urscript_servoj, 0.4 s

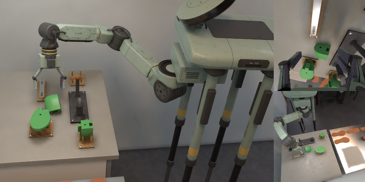R joints 57 103 -74 87 -63 95 109, 753 -36 90, 1 31 -95, -95 -29 -10, 103. Torso joints 605. Base. Camera 584 1336 1072, -13 -80 -58, -99 9 9
servoj([0.9889, 1.7968, -1.2983, 1.5130, -1.0980, 1.6646, 1.8980])
rq_move(37)
set_torso([0.605])
set_base([0.000, 0.000, 0.0000])

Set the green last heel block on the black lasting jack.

servoj([0.9276, 1.7335, -1.3256, 1.3219, -0.9370, 1.7663, 1.9573])
